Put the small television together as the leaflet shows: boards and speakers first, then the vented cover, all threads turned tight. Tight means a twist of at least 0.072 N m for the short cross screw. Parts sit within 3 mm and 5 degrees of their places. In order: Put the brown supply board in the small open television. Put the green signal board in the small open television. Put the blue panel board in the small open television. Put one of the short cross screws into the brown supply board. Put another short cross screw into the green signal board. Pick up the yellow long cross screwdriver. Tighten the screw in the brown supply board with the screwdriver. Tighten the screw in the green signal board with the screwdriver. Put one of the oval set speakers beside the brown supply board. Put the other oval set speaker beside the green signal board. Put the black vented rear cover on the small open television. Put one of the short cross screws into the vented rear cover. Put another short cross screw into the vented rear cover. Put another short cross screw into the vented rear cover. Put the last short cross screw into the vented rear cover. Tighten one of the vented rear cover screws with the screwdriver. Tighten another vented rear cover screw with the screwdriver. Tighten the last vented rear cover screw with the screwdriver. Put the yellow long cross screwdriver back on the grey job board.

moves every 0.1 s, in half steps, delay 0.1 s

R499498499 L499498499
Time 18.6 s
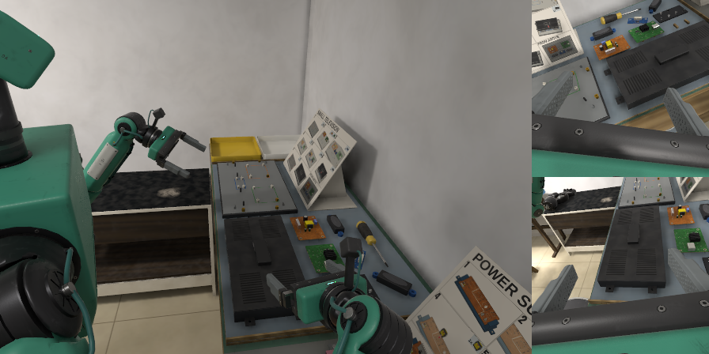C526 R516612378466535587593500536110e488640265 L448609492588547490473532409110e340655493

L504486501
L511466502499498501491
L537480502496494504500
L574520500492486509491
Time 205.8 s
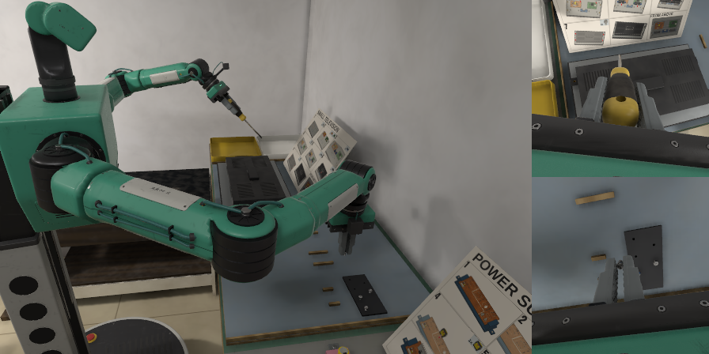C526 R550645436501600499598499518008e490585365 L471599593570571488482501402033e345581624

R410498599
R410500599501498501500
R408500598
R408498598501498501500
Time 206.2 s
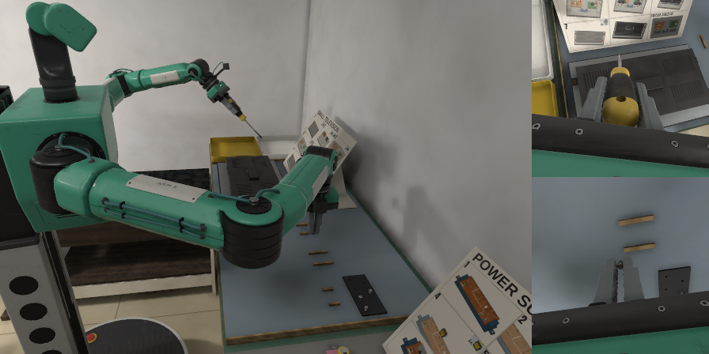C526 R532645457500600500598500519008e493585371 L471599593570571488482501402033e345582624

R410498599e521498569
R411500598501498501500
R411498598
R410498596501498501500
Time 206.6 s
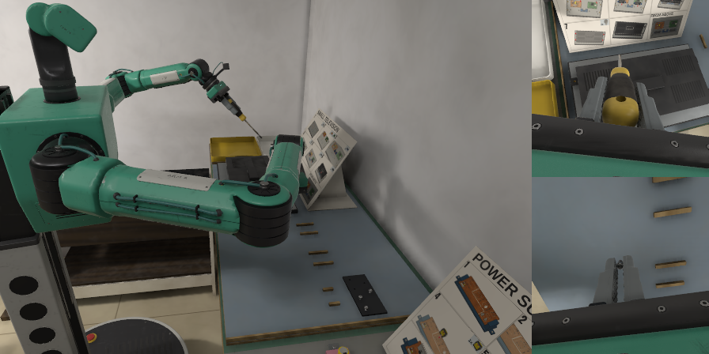C526 R513645478500600500598500520008e497585385 L471599593570571488482501402033e345582624

R410498596
R408498598501498499500
R410498596501496499500
R415502591
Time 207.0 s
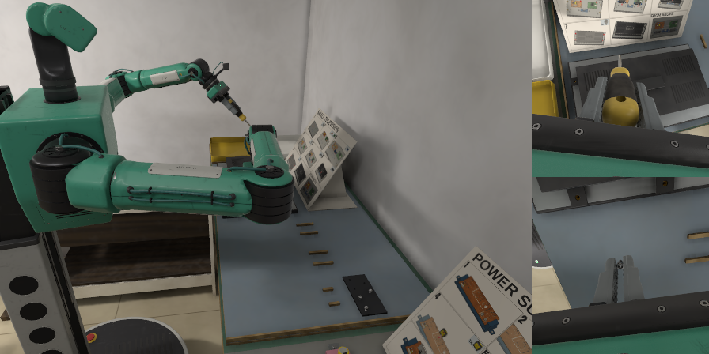C526 R495645499501600500598499522008e500586404 L471599593570571488482501402033e345582624

R433520572
R453538547
R477546522501500501500
R493538504
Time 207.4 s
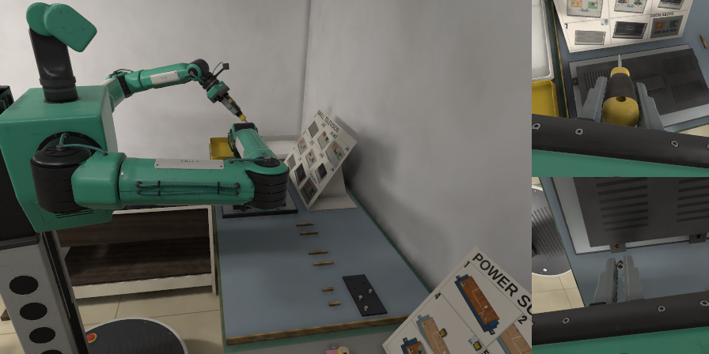C526 R482650513500600500597500522008e498589421 L471599593570571488482501402033e345582624

R498520496
R498506496
hold
hold
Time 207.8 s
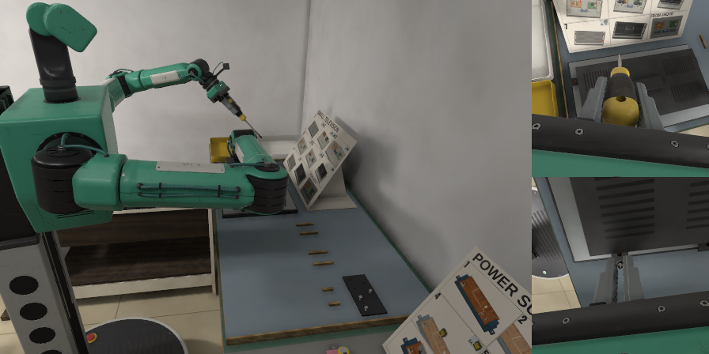C526 R482654513500600500597500522008e498592422 L471599593570571488482501402033e345582624

hold
R497502497
R497508497
R497516497
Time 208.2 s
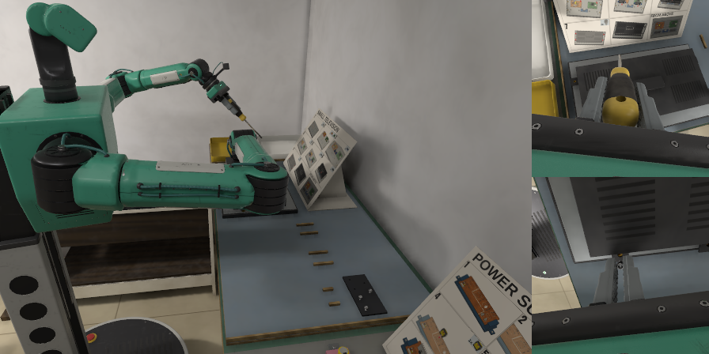C526 R482655513500600500597500523008e498592422 L471599593570571488482501402033e345582624

R500520497
R500522497
hold
R500516497
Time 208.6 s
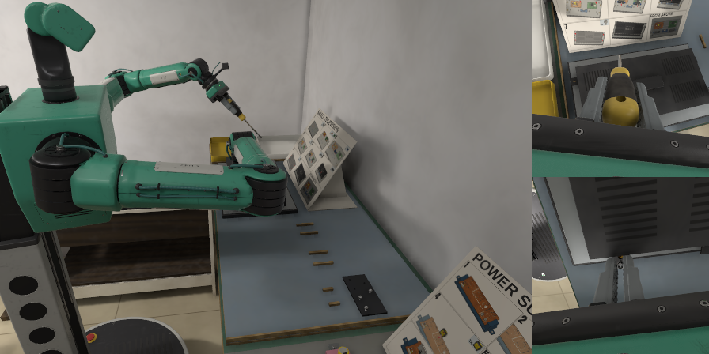C526 R482656513501600502597499523008e498593422 L470599593570570488482501402033e345582624

R500510497
R499508499
R499506499
R497506497
